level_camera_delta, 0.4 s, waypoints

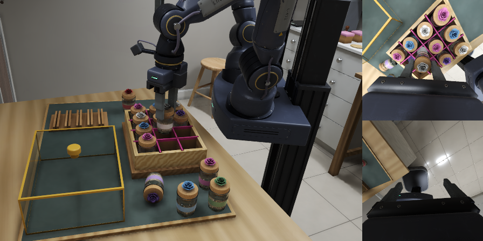R -67 261 1329, 0 100 0, 6 0 100, 110. L -12 384 741, 0 100 0, 51 0 86, 44. Base. Camera 1384, 3 48 87, 100 -7 0

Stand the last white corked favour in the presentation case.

R500500500500500500500 L500526499500500500490 B500500500
